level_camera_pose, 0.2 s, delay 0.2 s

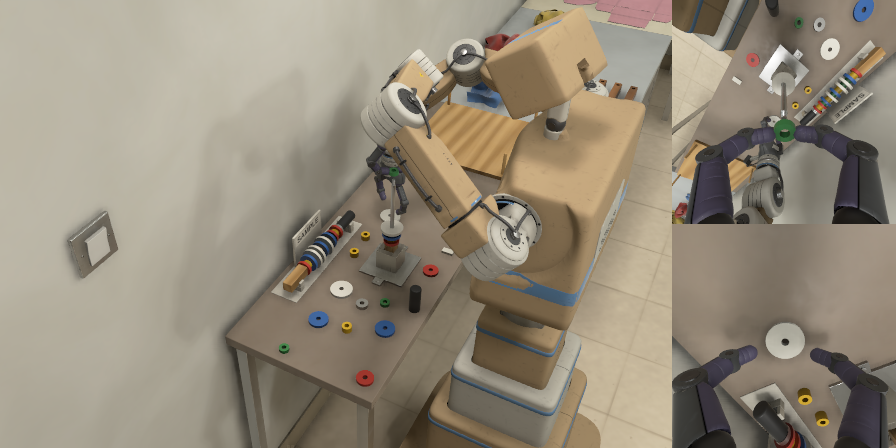R 126 1234 1559, 0 100 0, 50 0 -86, 58, tips 0 -38 137, 0 37 138. L 114 987 1366, -3 99 14, -98 0 -19, 17, tips 0 18 129, 0 -16 130. Base. Camera 1275, -1 64 77, 100 2 0
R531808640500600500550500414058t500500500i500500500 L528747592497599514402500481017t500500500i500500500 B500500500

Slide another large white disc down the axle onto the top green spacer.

R531809639500600500550500414058t500501500 L528748591497599514402500481002t500494497i500509496
